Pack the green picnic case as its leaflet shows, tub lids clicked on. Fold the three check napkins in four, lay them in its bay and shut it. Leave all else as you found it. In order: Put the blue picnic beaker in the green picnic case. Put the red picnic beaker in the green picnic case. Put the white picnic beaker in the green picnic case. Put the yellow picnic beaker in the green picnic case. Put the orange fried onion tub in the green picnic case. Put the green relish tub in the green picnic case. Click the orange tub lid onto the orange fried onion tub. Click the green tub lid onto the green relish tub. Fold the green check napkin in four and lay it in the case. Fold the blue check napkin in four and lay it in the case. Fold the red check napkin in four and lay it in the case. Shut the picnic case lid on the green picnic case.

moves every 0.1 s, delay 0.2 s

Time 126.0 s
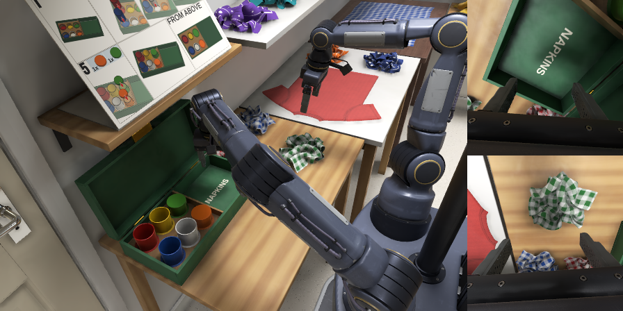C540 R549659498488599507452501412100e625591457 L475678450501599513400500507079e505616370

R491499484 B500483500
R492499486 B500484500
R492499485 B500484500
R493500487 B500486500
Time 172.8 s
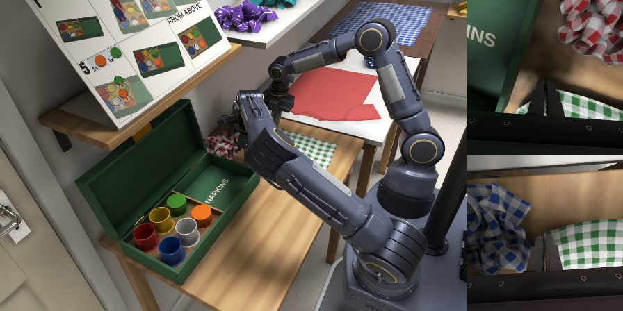C540 R523696524493600505587509452002e590603488 L495696474492600504524498597003e511625395

hold
R501498499 L501499499
R504494497 L504494498
R508488495499500499500 L508488495500500499500
R513482493498500498500 L513482492499500498500
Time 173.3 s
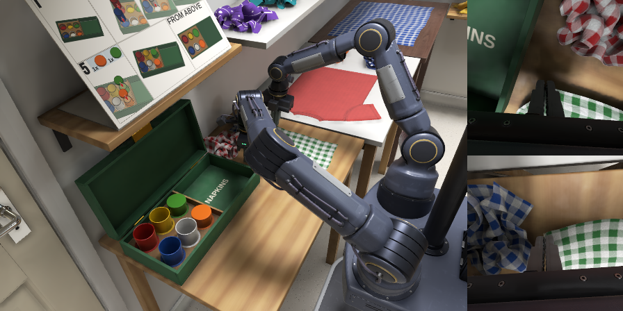C540 R523696524492600505587509452002e590603488 L495696474492600504524498597003e511625395

R516479490498500498500 L516479490499500497500
R519479488499500498500 L520479488499501497500
R521481487499500498500 L521482487499500498500
R523484486499500498500 L522485485498500498500
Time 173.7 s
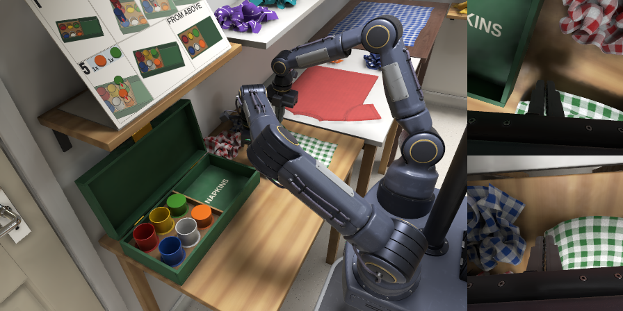C540 R528690522494600503587507452002e595600486 L500690472494600503524498597003e513621392

R525488485498500498500 L525487485
R524490484499500498500 L524490485499500498500
R524490485499500498500 L524491485499500498500
R522491486499500498500 L522491486499500498500
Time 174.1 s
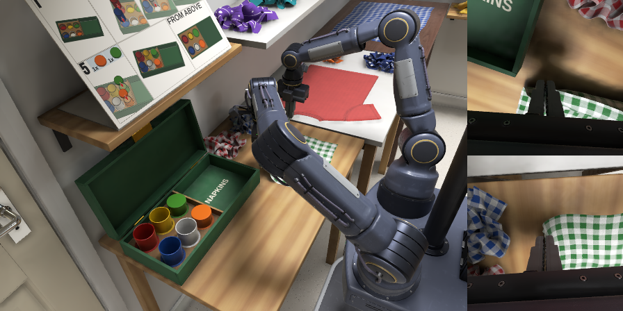C540 R537683517497600501587504452002e605595483 L510683466497600502524499597003e515615387

R520492488 L520491487e502494491
R515494490499500499500 L515494490499500499500
R511496493 L510496493
R505498496500500499500 L506498496
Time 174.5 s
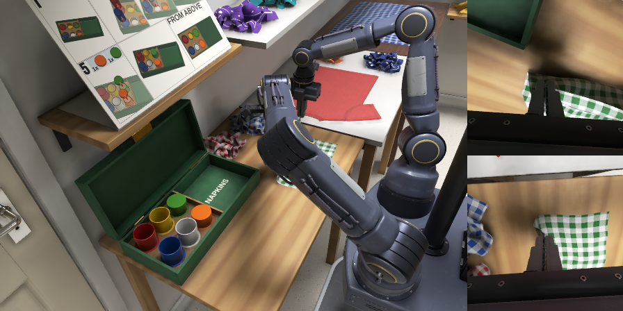C540 R546680512499600500587501452002e614593481 L519680461499600501524499597003e518611383

R502498498
hold
L500499500
hold
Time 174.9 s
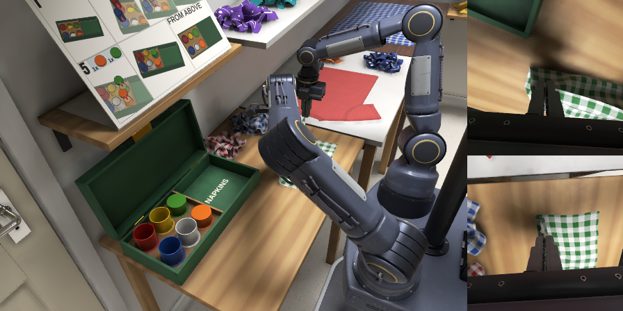C540 R549679510500600500587500452002e616592480 L522679460500600500524500597003e518610382

R503496498500500501500 L503495498
R507490495501500502500 L506489495501500502500
R512482492502500504500 L511482492503500504500
R515477490503499505500 L515477491504500505500
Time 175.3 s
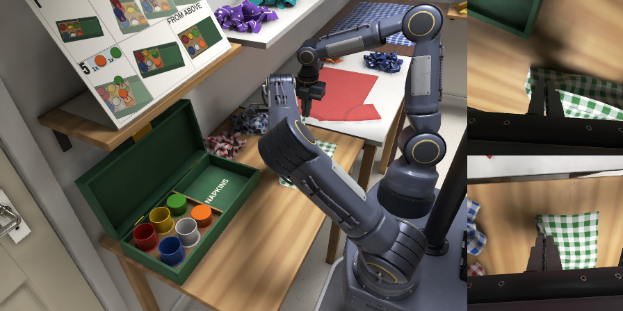C540 R549678510500600500587500452002e617592480 L522678460500600500524500597003e518610382

R517474489503499505500 L517473489503500505500
R517473489504500505500 L517473489503500505500
R517474489503500505500 L517474490503500505500
R517473489503500505500 L518473489503500506500
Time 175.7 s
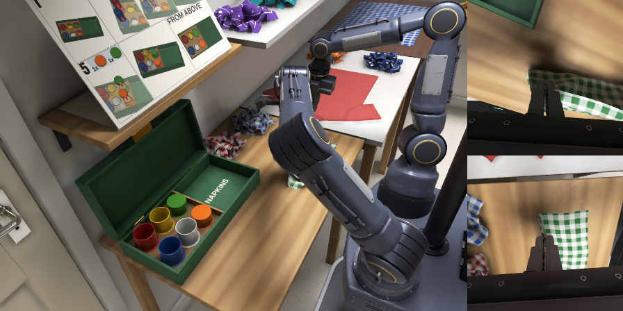C540 R555670507493600503588508452002e630591477 L528670456493600504524498597003e524604376

R518473489503500505500 L518473489503500505500
R518474489503500504500 L517474488502500504500
R518474488502500503500 L518474488502500503500
R518474488501500502500 L519474488
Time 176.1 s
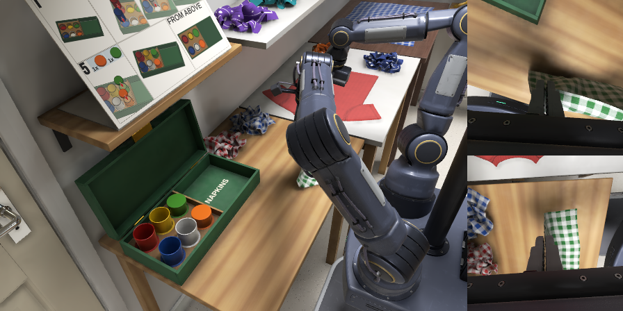C540 R562659503485599508587517453002e645593474 L535659453486599508524495597003e530599371

R518474488501500502500e524510499 L518475488501500502500
R519474488501500502500 L518474488501500502500
R520475488501500502500 L519475488501500503500
R520476488502500502500 L520476488501500502500
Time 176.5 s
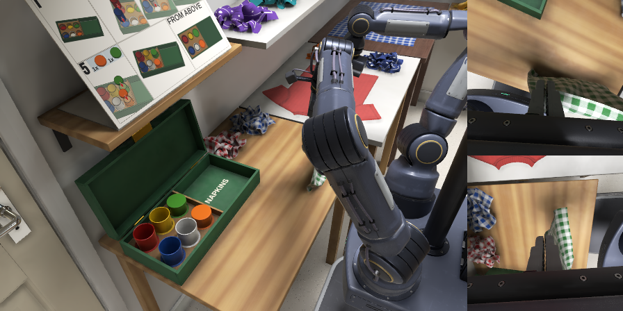C540 R570648498481598510586521453002e656596473 L542648448482598510524494597003e536595366

R522479486502500502500 L523479486501500502500
R524484484 L525484484501500502500
R527490483500500501500 L527490483
R528495482 L527495483
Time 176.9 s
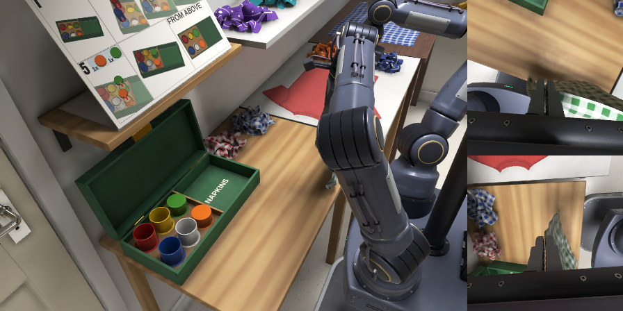C540 R578639494478597512585525454002e666601472 L551639444479597512525494597003e541593363

R527499483 L526499483
R524500485 L524500484
R518501488 L518501488
R513501491 L513501492
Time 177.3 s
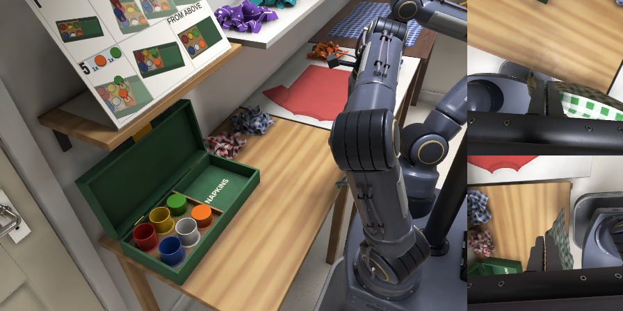C540 R590636488477596512585526454002e676607470 L562636438477597512525493597003e546591359

R507500495 L508500495
hold
L500500499
L499500499
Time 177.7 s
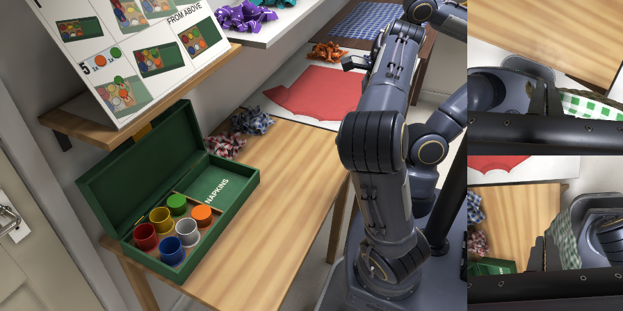C540 R596637484477597512585526454002e680611469 L568636434477597512525494597003e548591357

R500500499
hold
hold
hold
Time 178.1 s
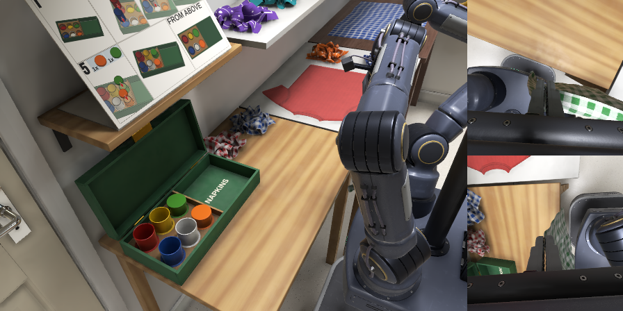C540 R596637484477597512585526454002e680611469 L568636434478597512525494597003e548591357

hold
hold
hold
hold
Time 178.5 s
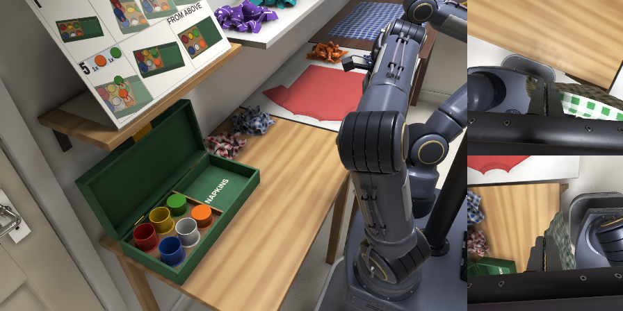C540 R596637484477597512585526454002e680611469 L568636434478597512525494597003e548591357

hold
hold
hold
hold
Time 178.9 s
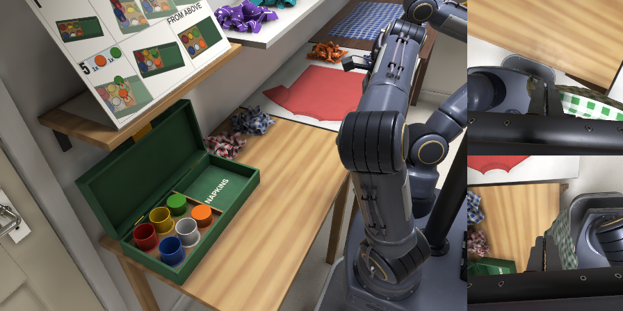C540 R596637484477597512585526454002e680611469 L568636434478597512525494597003e548591357

R500506499 L500506499
R500513499 L500514499
R499520500 L499521500501500500500
R497524502 L497525501
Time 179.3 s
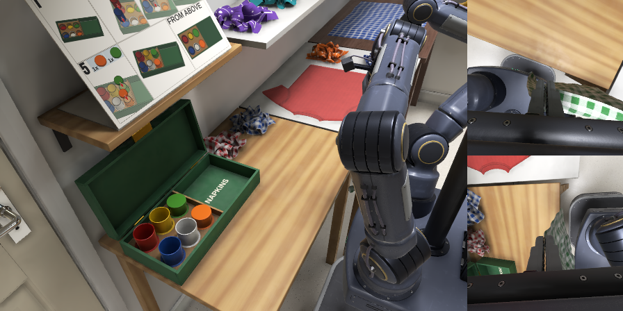C540 R596638484477597512585526454002e681611469 L568637434478597512525494597003e548591357

R490522505 L490523505
R483517509 L483518509
R478510513 L478510512
R475505514 L475505514
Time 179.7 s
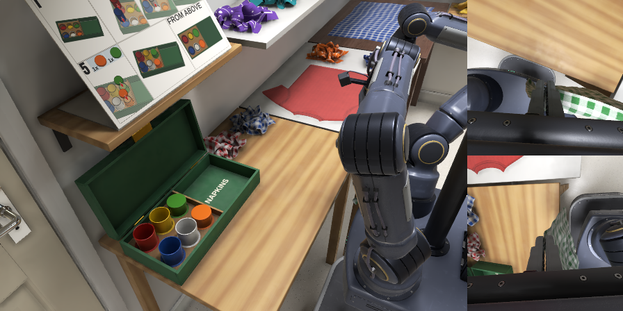C540 R594647485477597512585526454002e682612468 L567647435477597513525493597003e547591356

R474502515 L475503515e488505510
R474502515 L474503515
R475503515 L475503514
R475505514 L475505514
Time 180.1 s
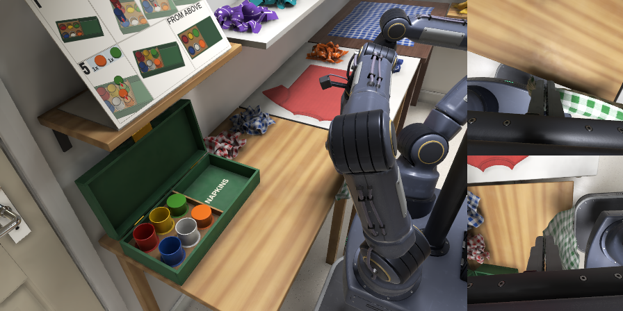C540 R584650490478597512585525454002e673606470 L557650440478597513525493597003e543592359

R477509514 L476509514
R478512513500500499500 L477512513500500500500
R479514512 L479515512
R480516511 L480517511500500499500
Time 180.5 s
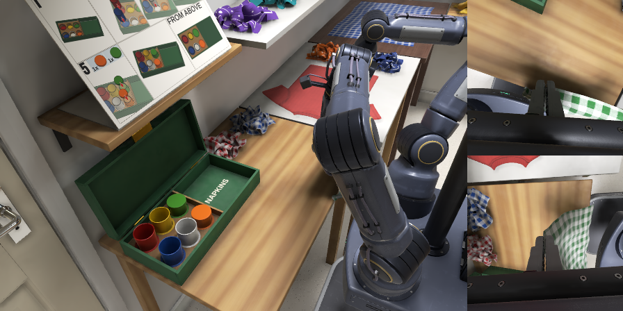C540 R574652496478597512585525454002e663600472 L546653446478597513525493597003e539594363

R481517511 L481517511
R481518511500501500500 L481518511499500499500
R481518511500501499500 L481517511
R481518511500500499500 L481518511
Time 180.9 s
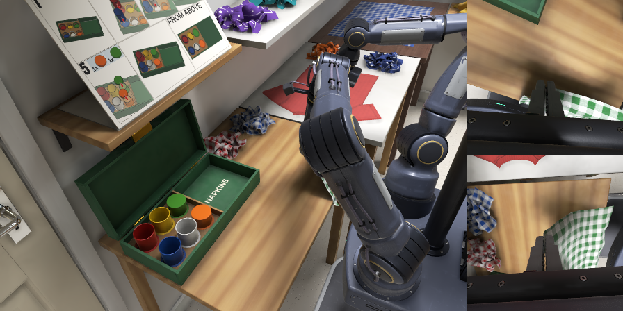C540 R564660502479597512585524454002e649594474 L536660452479597512525493597003e533598369

R481518511 L481518511500500499500
R481517511500500500500 L481518510
R481517511499500500500 L481517510
R481517511499500499500 L481517511500500500500
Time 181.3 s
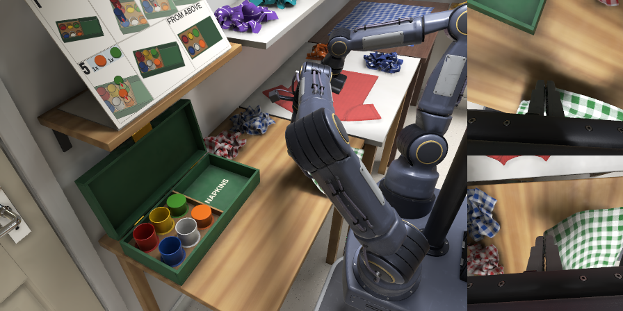C540 R556667506480597511585523453002e640592475 L529667456480597511524494597003e529600373

R481517511 L481517511500500499500
R480517511 L480518511
R481517511500500499500 L480518511500500499500
R481517511499500499500 L481517511499500499500
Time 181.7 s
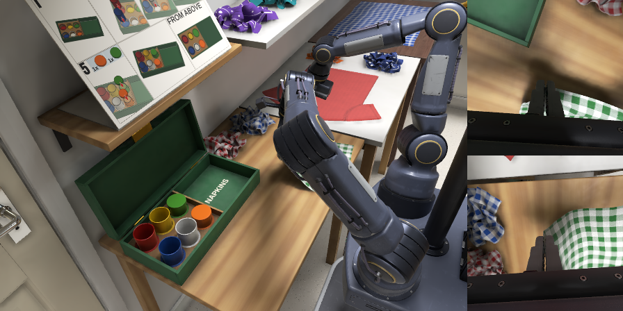C540 R548675511482598510586521453002e627591477 L520675460481598511524494597003e524604377

R480517511499500498500 L481517511498500498500
R481516511499500497500 L481516511498500497500
R480516511498500497500 L480516512499500497500
R480516511498500497500 L480516512499500497500e486520514
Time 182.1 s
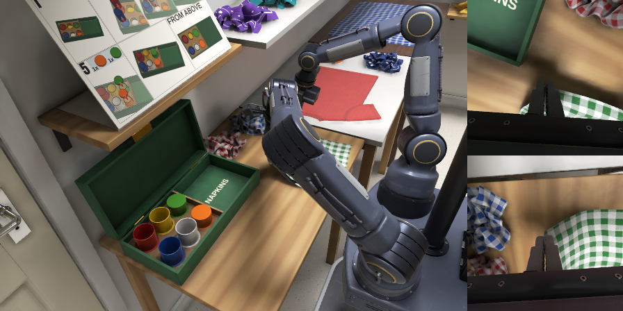C540 R539682515484598509586519453002e614592480 L512682465484598509524495597003e519610383

R481516511498500497500 L480517511498500497500
R481516511499500497500 L481516510498500497500
R482515511499500498500 L482514510499500498500
R485512508499500498500 L485512509499500498500
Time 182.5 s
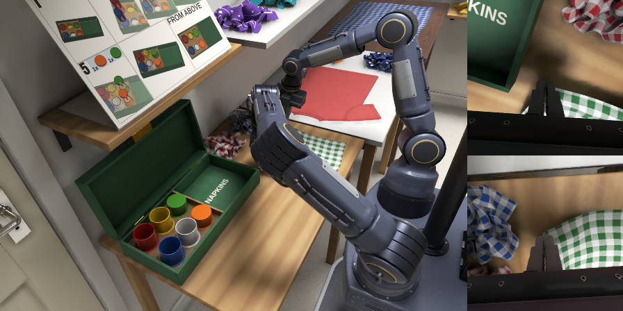C540 R531689520489599506587513452002e600597484 L503689470489599507524496597003e514618389

R489508506499500498500 L489509506
R492506504 L493506504499500499500
Re491504500 L496502502
R500500500
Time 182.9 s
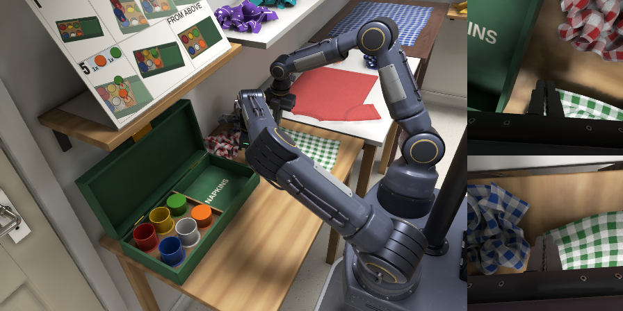C540 R524695524492600505587509452002e591602487 L496695473492600505524497597003e511624394

hold
L501500499
R501498499 L501499499
R504494497 L504494497
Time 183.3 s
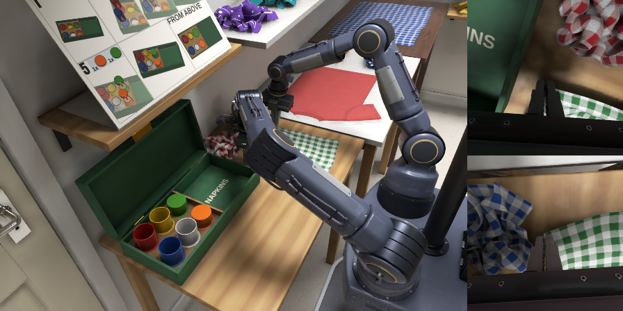C540 R523696524493600504587509452002e589603487 L495696474492600504524498597003e511625395

R508489495499500499500 L508489494500500499500
R513483492 L513483491
R515480490499500499500 L516480490499500498500
R519480488499500498500 L519480488
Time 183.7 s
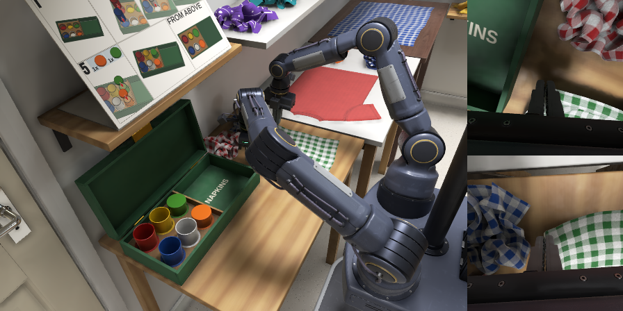C540 R525693523493600504587508452002e591601486 L497693473493600504524497597003e511624394

R520482487499500498500 L520482487499500498500
R522485487499500498500 L521485486499500498500
R523488486499500498500 L523488486499500498500
R524491485 L525490485499500498500
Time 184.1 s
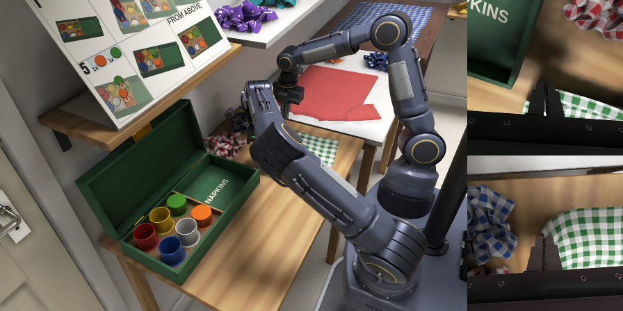C540 R533685519495600503588505452002e598597483 L505686469495600503524498597003e514618389

R525492485499500498500 L525492484
R525492484 L525492484499500499500
R524492484499500498500 L524493485498500498500
R522493486 L522493486e502495492
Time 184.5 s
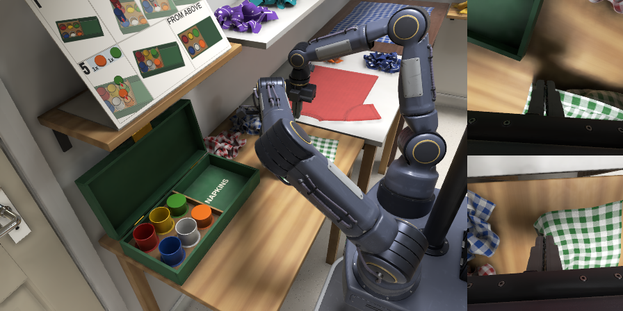C540 R543682513498600501588503452002e608593481 L515682463497600502524498597003e517613385

R519494488499500499500 L519494488
R515495491499500499500 L515495490500500499500
R511497494 L510497494
R506498496 L505498496
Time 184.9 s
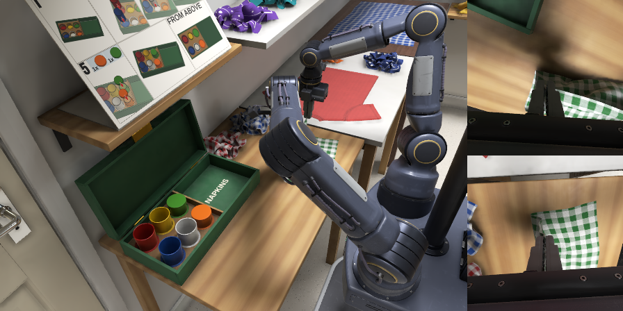C540 R552679508499600500588501452002e618591479 L524679458499600501523499597003e518610381

hold
hold
hold
hold
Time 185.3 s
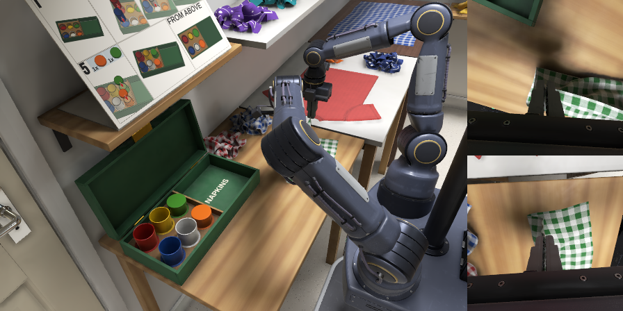C540 R554679507500600500588500452002e621591478 L526679457500600501523499597003e519609379

hold
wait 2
R499498501 L499496501
R497497503 L498493502
R495497505 L497489504499501500500
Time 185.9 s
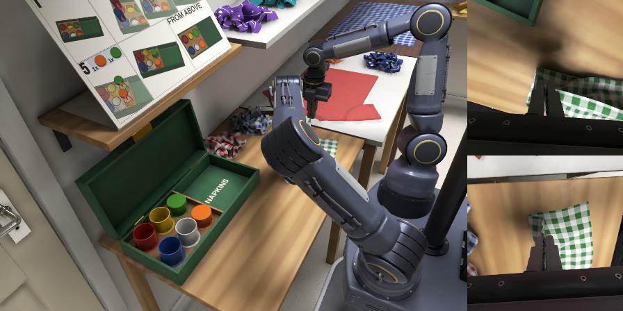C540 R554679507500600500588500452002e620591478 L526679457500600501524499597003e519609380

R494497506 L496486505
R493496507 L495485506
R493495506 L495486505
R495496504 L496488504
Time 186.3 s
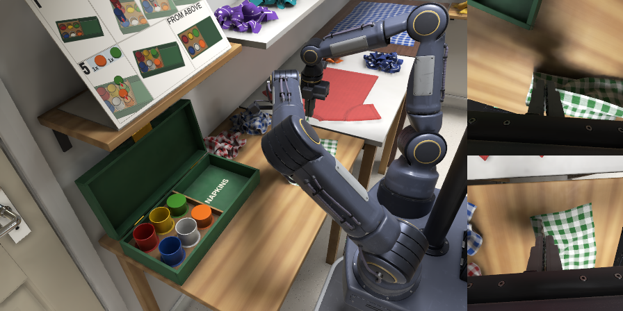C540 R552678509500600500588500452002e618591479 L525675459500600500524500597003e520609381

R496497503 L497491503
hold
hold
hold
